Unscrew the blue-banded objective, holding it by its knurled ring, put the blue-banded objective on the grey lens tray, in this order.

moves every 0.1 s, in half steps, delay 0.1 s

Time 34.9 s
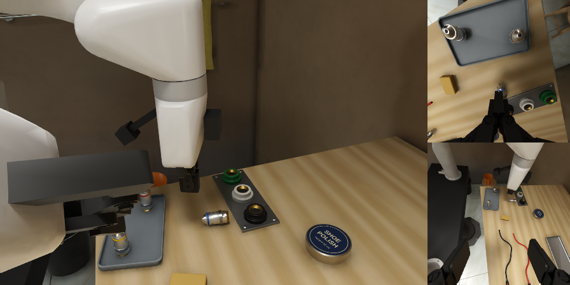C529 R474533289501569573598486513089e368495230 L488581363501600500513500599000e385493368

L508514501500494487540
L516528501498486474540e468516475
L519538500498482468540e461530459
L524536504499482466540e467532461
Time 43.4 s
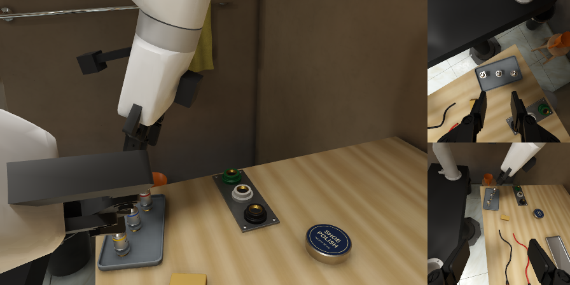C529 R474533289501569573598486513089e368495230 L472558359466594508523500597040e391491373

hold
hold
hold
hold
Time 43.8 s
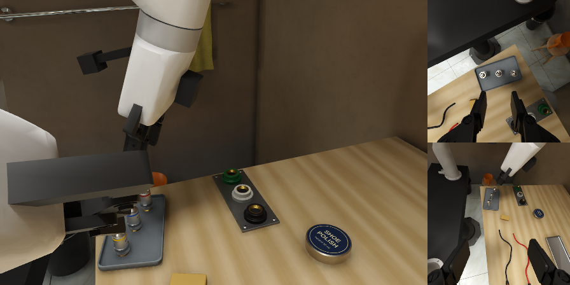C529 R474533289501569573598486513089e368495230 L472558359466594508523500597040e391491373

hold
hold
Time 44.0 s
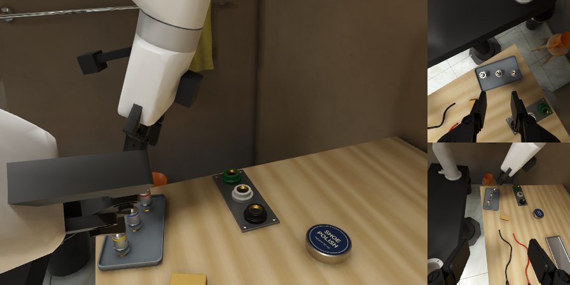C529 R474533289501569573598486513089e368495230 L472558359466594508523500597040e391491373

hold
hold
hold
hold
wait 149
done
